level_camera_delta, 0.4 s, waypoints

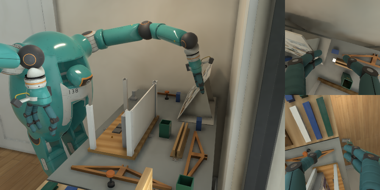R -324 376 696, 0 100 0, -87 0 49, 57, tips 0 -37 145, 12 37 146, -12 37 146. L 273 373 1084, 31 94 12, -6 14 -99, 53, tips 0 36 145, 12 -35 147, -12 -34 146. Base. Camera 584, 0 35 94, 100 1 0

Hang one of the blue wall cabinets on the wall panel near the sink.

R500500500500500500501t500501500i500500500m500500500 L498656503499500499501t500500500i500499500m500499500
